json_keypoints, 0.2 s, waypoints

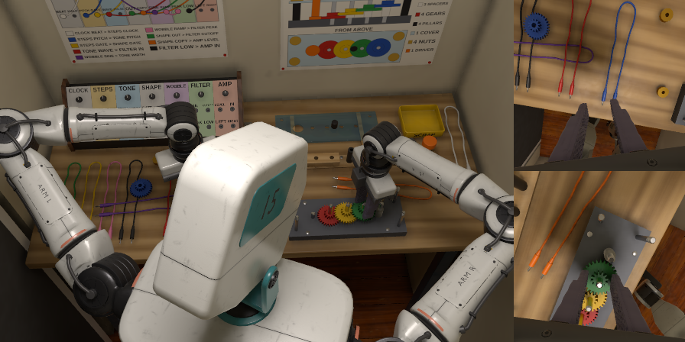R 492 -149 64, 0 0 -100, -83 -56 0, 36. L 360 220 148, 0 0 -100, 62 -78 0, 36. Base. Camera -210 -135 1178, 54 20 -82, 30 -95 -3
{"right": {"points": [492.1, -149.6, 184.3, 514.8, -133.7, 64.3, 468.8, -165.0, 64.3]}, "left": {"points": [360.6, 220.7, 268.3, 377.6, 198.6, 148.3, 342.9, 242.1, 148.3]}, "base": [0.0, 0.0, 0.000]}

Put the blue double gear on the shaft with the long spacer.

{"right": {"points": [490.7, -150.1, 204.3, 513.4, -134.1, 84.3, 467.4, -165.3, 84.3]}, "left": {"points": [364.2, 237.6, 263.3, 387.7, 215.4, 143.3, 344.9, 263.7, 143.3]}, "base": [-0.1, 0.0, 0.000]}
